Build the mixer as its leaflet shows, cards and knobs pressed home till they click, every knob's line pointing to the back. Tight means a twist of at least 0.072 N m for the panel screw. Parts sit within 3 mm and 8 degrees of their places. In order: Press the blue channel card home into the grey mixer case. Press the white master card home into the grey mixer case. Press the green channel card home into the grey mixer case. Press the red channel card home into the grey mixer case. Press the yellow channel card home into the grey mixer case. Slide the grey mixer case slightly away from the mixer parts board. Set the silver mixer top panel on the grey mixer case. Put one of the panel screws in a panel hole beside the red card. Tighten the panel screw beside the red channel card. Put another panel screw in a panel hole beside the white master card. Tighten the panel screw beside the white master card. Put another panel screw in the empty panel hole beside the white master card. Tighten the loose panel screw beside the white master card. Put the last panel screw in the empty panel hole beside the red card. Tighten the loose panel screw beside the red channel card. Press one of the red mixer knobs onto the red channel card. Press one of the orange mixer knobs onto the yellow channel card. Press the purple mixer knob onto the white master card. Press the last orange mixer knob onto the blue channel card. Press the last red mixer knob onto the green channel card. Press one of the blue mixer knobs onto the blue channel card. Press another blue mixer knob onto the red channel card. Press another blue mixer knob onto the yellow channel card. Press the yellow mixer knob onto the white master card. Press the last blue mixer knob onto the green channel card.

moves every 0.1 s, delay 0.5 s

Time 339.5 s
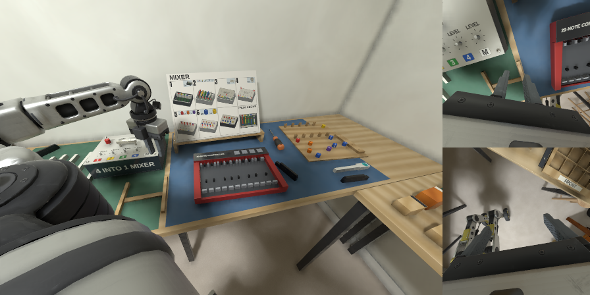C538 R616559207500600500577500436110e596522140 L444586345500600501594500467030e391536297 E540537

L563501519500515500500e557497533
L560500518500515499500e556498525
L552500516501513499500e550498516
L538500512501509499500
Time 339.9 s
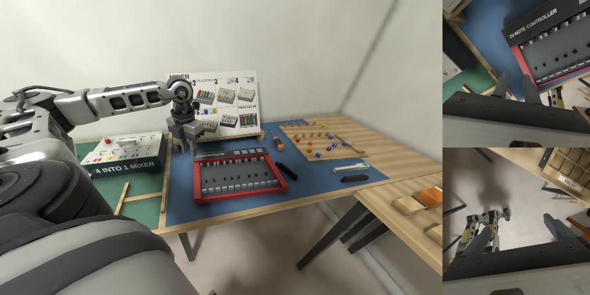C538 R616559207500600500577500436110e596522140 L473586347500600500584500446030e407536317 E540537

L523500508501506500500
L510500504
L502500502
hold
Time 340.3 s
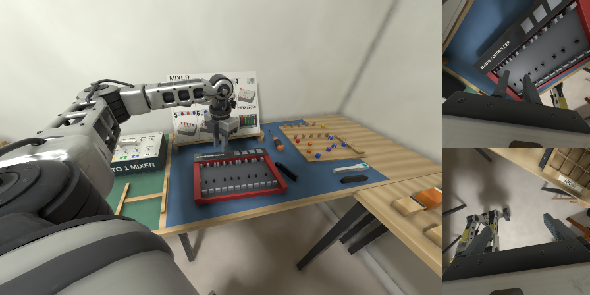C538 R616560207500600500577500436110e595522140 L502587356500600499568499427030e437536333 E540537

hold
hold
hold
hold
